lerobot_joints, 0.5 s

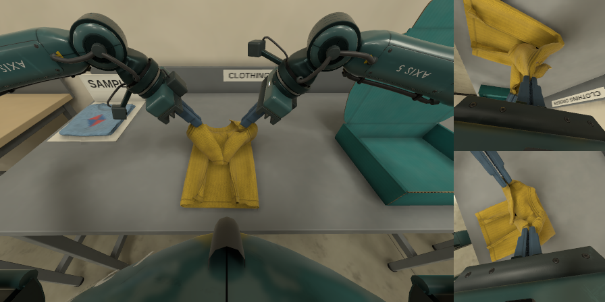R joints 100 44 -82 115 -83 67 -5, 440 -50 156, 26 50 -83, 96 -24 15, 3. L joints 107 49 -90 116 -77 62 -9, 440 77 158, 25 -51 -82, 96 26 14, 3. Torso joints 290. Base. Head 0 45. Camera 111 0 380, 71 0 -71, 0 -100 0
{"right_j1.pos": 100.4, "right_j2.pos": 43.8, "right_j3.pos": -82.1, "right_j4.pos": 115.3, "right_j5.pos": -82.9, "right_j6.pos": 66.9, "right_j7.pos": -4.6, "right_grip.pos": 3, "left_j1.pos": 106.8, "left_j2.pos": 49.4, "left_j3.pos": -89.5, "left_j4.pos": 116.5, "left_j5.pos": -77.3, "left_j6.pos": 62.3, "left_j7.pos": -8.7, "left_grip.pos": 3, "t1.pos": 289.9, "forward.pos": 0.0, "left.pos": 0.0, "turn_left.pos": 0.0, "pan.pos": 0.0, "tilt.pos": 45.1}

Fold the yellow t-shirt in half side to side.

{"right_j1.pos": 99.8, "right_j2.pos": 45.4, "right_j3.pos": -82.4, "right_j4.pos": 120.3, "right_j5.pos": -84.0, "right_j6.pos": 66.4, "right_j7.pos": -3.9, "right_grip.pos": 0, "left_j1.pos": 107.6, "left_j2.pos": 51.5, "left_j3.pos": -91.2, "left_j4.pos": 121.5, "left_j5.pos": -77.9, "left_j6.pos": 61.1, "left_j7.pos": -8.7, "left_grip.pos": 0, "t1.pos": 290.0, "forward.pos": -0.1, "left.pos": -0.1, "turn_left.pos": 0.0, "pan.pos": -0.1, "tilt.pos": 45.1}
